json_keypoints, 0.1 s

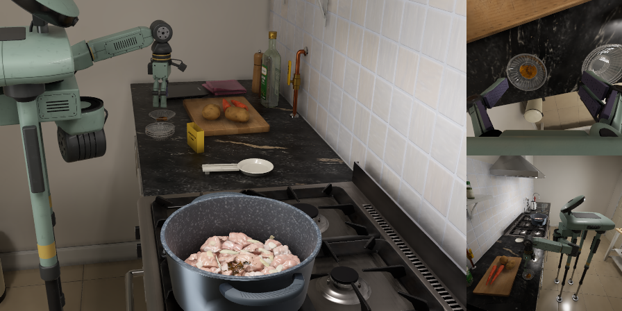R 533 368 84, -1 -1 -100, -35 -93 1, 120. Base. Camera 144 -1512 693, 30 87 -39, 95 -32 2
{"arm": {"points": [533.3, 369.1, 204.0, 557.4, 433.3, 83.1, 507.8, 302.4, 84.8]}, "base": [0.0, 0.0, 0.000]}

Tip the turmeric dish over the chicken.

{"arm": {"points": [543.2, 402.0, 203.0, 567.4, 467.7, 83.0, 518.1, 336.7, 82.9]}, "base": [0.0, -0.1, 0.000]}
